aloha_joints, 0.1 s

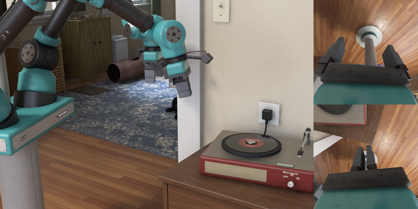R joints -15 44 88 -31 43 31, 736 -126 285, 23 3 -97, 8 -100 -2, 8. L joints -15 30 119 -31 41 40, 544 171 260, 0 0 -100, 0 -100 0, 94. Camera 1052 -1432 653, -29 91 -29, 96 29 -3
[-0.266, 0.525, 2.076, -0.534, 0.709, 0.704, 1.00, -0.269, 0.775, 1.540, -0.543, 0.750, 0.541, 0.09]

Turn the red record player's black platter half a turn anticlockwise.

[-0.266, 0.525, 2.076, -0.533, 0.709, 0.703, 1.00, -0.300, 0.861, 1.457, -0.601, 0.689, 0.597, 0.00]
